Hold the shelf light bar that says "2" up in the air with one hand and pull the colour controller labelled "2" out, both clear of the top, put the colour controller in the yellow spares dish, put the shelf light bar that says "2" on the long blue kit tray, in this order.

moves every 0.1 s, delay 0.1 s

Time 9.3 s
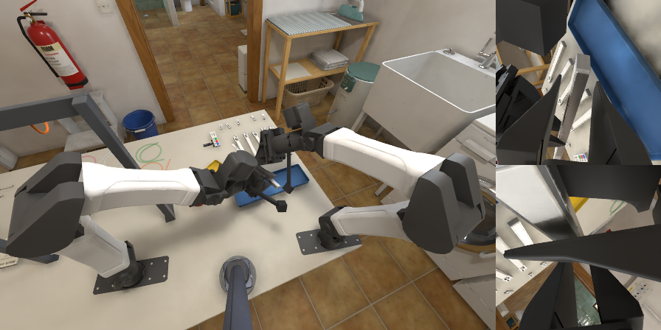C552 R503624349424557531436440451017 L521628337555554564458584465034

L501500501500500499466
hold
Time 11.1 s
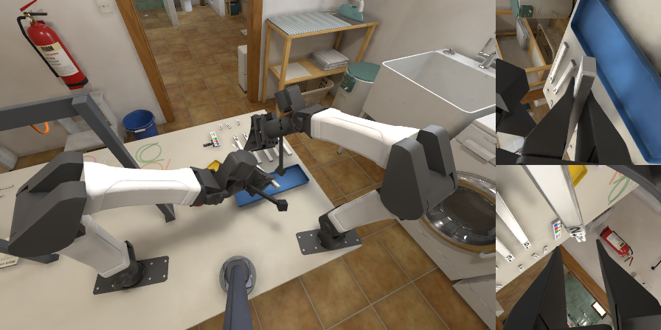C552 R497619362423556531437441450036 L521627337555553564459585466009

R487500514
R494500507
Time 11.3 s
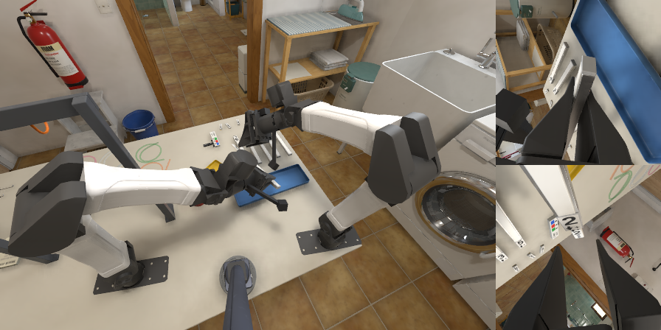C552 R492619367423556530437440450036 L521627337555553564459585466009

hold
hold
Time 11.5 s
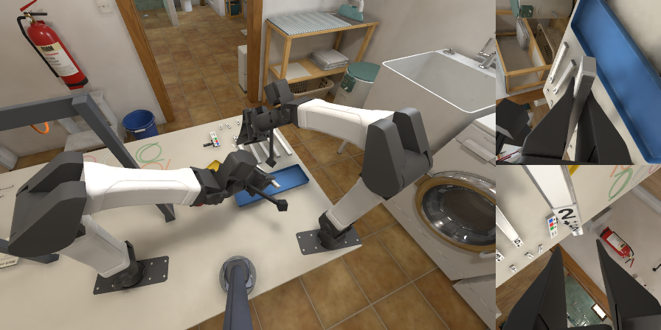C552 R491619368423556530437440450036 L521627337555553564459585466009

hold
R492507503
R486513504500501499500
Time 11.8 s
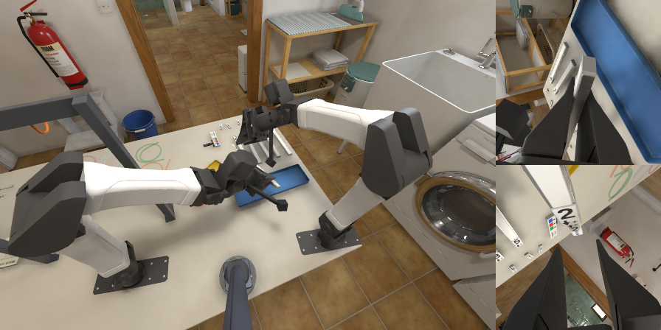C552 R491620368423556530437440450036 L521627337555553564459585466009

R486516503
R490515501499501499500
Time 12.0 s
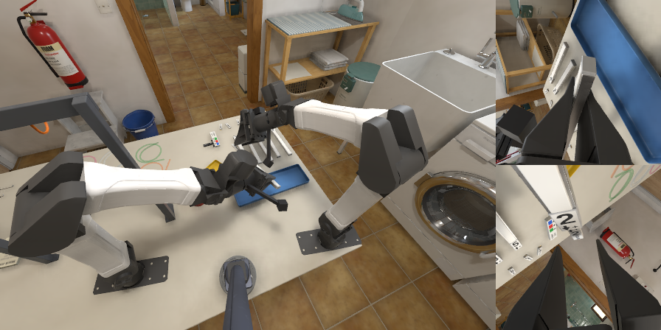C552 R488622369423557530437440451036 L521627337555553564459585466009

R492513501
R493511501
